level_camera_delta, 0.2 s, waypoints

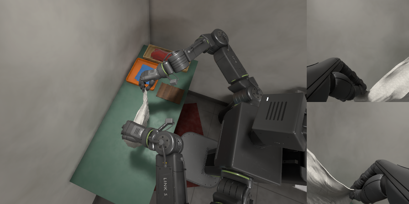R -46 623 326, -28 91 -31, -96 -26 10, 0, tips 12 32 105, 17 41 105, 4 40 106, -10 39 103, -23 40 92. L -94 583 134, -34 93 14, 85 37 -38, 0, tips 12 -37 104, 19 -38 104, 5 -42 106, -11 -39 103, -24 -40 92. Base. Camera 1783, 0 92 39, 100 1 0

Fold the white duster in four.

R509469507513509506500t503525489i499487494m499493496r500500500l500500500 L501502494501496500500t503480490i497511495m499509496r500500500l500500500 B500500500
